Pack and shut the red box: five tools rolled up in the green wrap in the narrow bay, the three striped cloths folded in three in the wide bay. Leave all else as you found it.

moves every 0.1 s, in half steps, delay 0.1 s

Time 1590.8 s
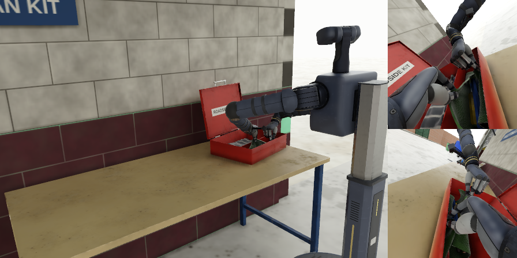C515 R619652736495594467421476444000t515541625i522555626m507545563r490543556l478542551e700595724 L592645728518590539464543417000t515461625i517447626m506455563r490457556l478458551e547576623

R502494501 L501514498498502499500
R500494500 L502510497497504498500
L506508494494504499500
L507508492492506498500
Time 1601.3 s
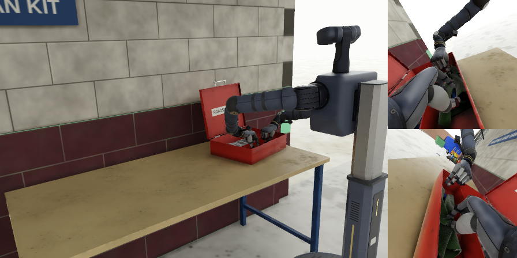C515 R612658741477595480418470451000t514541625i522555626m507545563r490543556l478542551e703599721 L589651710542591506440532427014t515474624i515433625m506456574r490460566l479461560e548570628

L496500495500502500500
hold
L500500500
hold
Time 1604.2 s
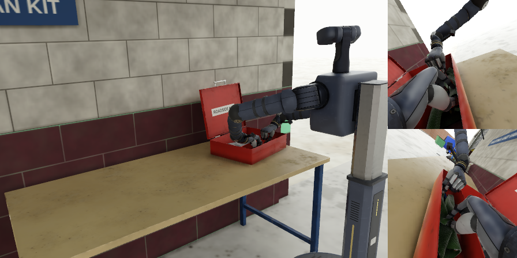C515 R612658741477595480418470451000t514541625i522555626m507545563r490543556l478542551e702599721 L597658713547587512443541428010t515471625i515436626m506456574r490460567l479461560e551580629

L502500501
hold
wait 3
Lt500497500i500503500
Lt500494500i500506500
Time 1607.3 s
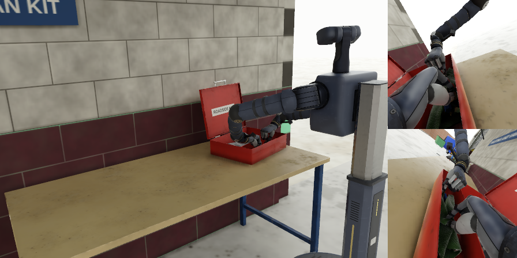C515 R612658741477595480418470451000t514541625i522555626m507545563r490543556l478542551e702599721 L597657714547587512443541428000t515461625i517446626m506455563r490458556l478458551e552580629

L500484504
L500482504
L498482503
L498482503
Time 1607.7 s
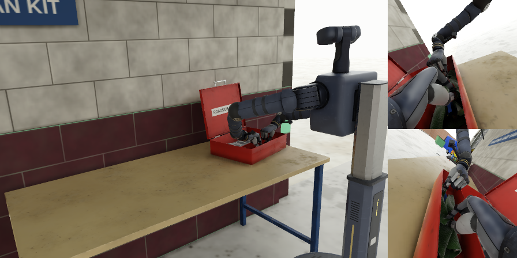C515 R612658741477595480418470451000t514541625i522555626m507545563r490543556l478542551e702599721 L597654714547587512443541428000t515461625i517446626m506455563r490457556l478458551e551578629

L497484505
L493486508500498500500
L492486509
L492488509500498500500
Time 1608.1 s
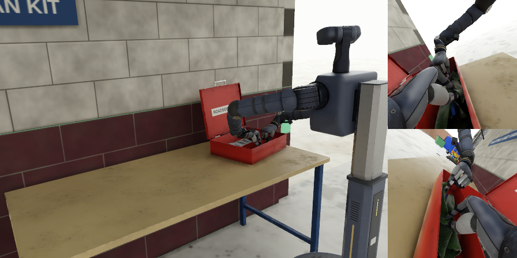C515 R612658741477595480418470451000t514541625i522555626m507545563r490543556l478542551e702599721 L596651716547587513444541428000t515461625i517446626m506455563r490457556l478458551e550576630

L492488509
L489490510500498500500
L488492512502496501500
L488496512
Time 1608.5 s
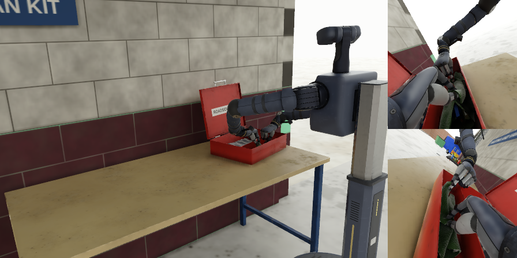C515 R612658741477595480418470451000t514541625i522555626m507545563r490543556l478542551e702599721 L594649718547587513445541427000t515461625i517446626m506455563r490457556l478458551e550575630

L487498511502496501500
L488500512
L488502512502496501500
L488502512501496503500
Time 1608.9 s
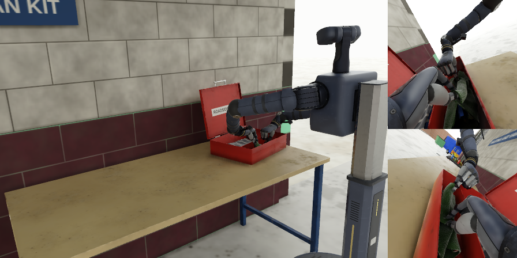C515 R612658741477595480418470451000t514541625i522555626m507545563r490543556l478542551e702599721 L591648721546587516447541426000t515461625i517446626m506455563r490457556l478458551e551575631

L488504509502496504500
L488506509504494505500
L488510509503492507500
L490508508503492507500
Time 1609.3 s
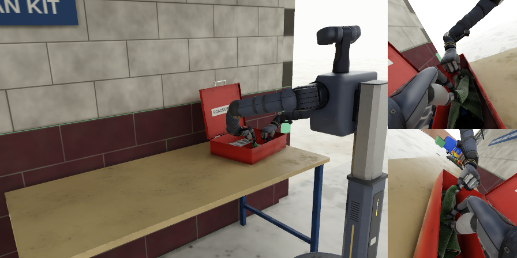C515 R612658741477595480418470451000t514541625i522555626m507545563r490543556l478542551e702599721 L589650723543588519448541425000t515461625i517446626m506455563r490457556l478458551e551576631

L493508508504494505500
L494506506502496504500
L495504504
L498500503502498501500
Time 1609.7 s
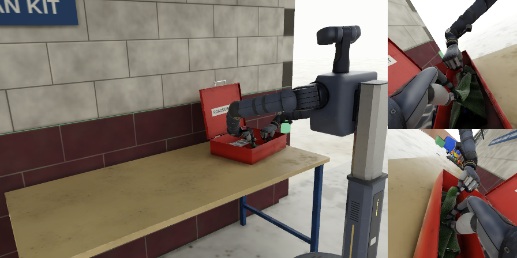C515 R612658741477595480418470451000t514541625i522555626m507545563r490543556l478542551e702599721 L587651724539589522450541424000t515461625i517446626m506455563r490457556l478458551e551577631

L499500502
hold
hold
L499502502
L499504502501500503500
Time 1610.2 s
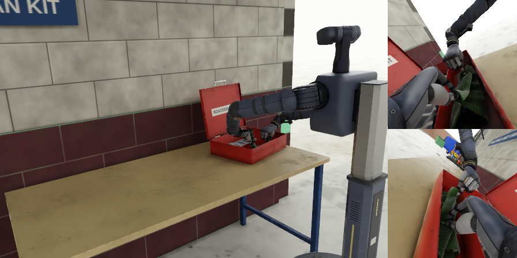C515 R612658741477595480418470451000t514541625i522555626m507545563r490543556l478542551e702599721 L587651725539589523450541424000t515461625i517446626m506455563r490457556l478458551e551577631

L496506502501498503500
L495508504502498504500
L495510504
L496510502502498504500
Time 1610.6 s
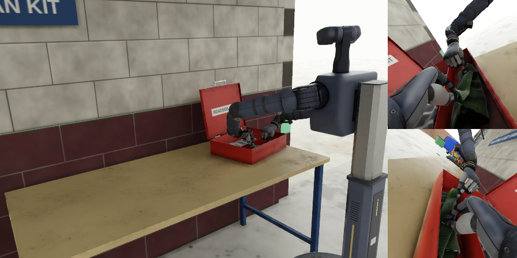C515 R612658741477595480418470451000t514541625i522555626m507545563r490543556l478542551e702599721 L586653726536590525450541424000t515461625i517446626m506455563r490457556l478458551e552578631

L495508504
L495508504502498504500
L495508504502498504500
L496508502502498504500
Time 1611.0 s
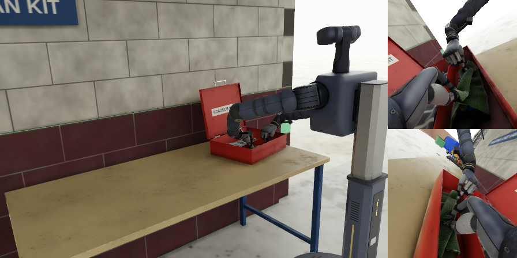C515 R612658741477595480418470451000t514541625i522555626m507545563r490543556l478542551e702599721 L585655727534590526450541424000t515461625i517446626m506455563r490457556l478458551e552579631

L496508502502498504500
L496508502502498504500
L496506502
L499504502
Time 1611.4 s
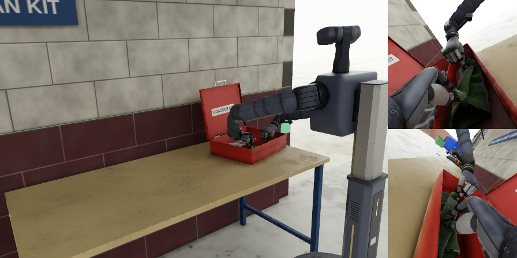C515 R612658741477595480418470451000t514541625i522555626m507545563r490543556l478542551e702599721 L584657727531591528450541423000t515461625i517446626m506455563r490457556l478458551e553581631

L500502500502500501500
hold
hold
hold
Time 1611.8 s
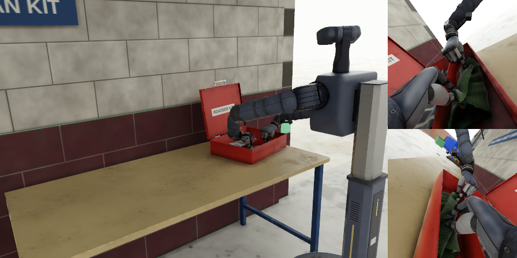C515 R612658741477595480418470451000t514541625i522555626m507545563r490543556l478542551e702599721 L584657727531591529450541424000t515461625i517446626m506455563r490457556l478458551e553581630

Lt501483493i503518493m500500501r500500501
Lt501494497i501506497m500501505r500502503l500501501
Lt500508499i499489500m500502508r500501505l501502505
Lt500512499i498484500m500500506r500501505l501502508
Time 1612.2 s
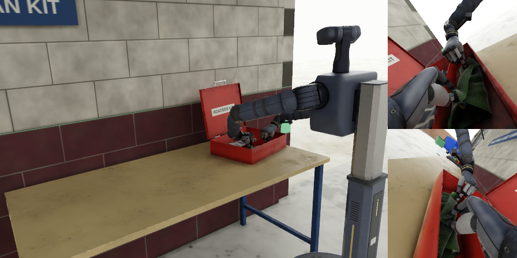C515 R612658741477595480418470451000t514541625i522555626m507545563r490543556l478542551e702599721 L584657727531591529450541424000t515461625i516446626m506456566r490458558l478459552e553581630

Lt499514500i498486499m500500502r500501504
Lt499508500i499494499m500500502r500500502
Lm500500502r500500502
Lt500500501i500501500m500500502r500500502
